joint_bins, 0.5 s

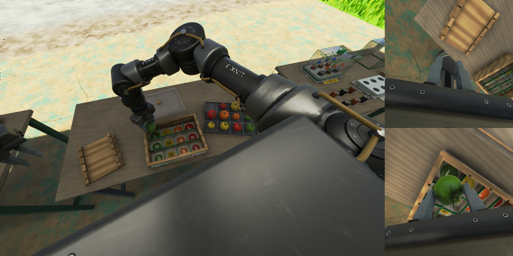R joints 90 -5 -112 75 -68 6 -43, 529 6 140, 0 0 -100, 55 -83 0, 55. L joints 123 51 -124 117 -74 15 -5, 461 370 307, 0 0 -100, 40 -92 0, 26. Torso joints 851. Base. Head -28 59. Camera 110 -31 710, 45 -23 -86, -46 -89 0

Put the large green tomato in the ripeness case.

114 122 119 111 136 124 118 121 128 128 128 128 128 128 128 61 128 128 128 128 128 128
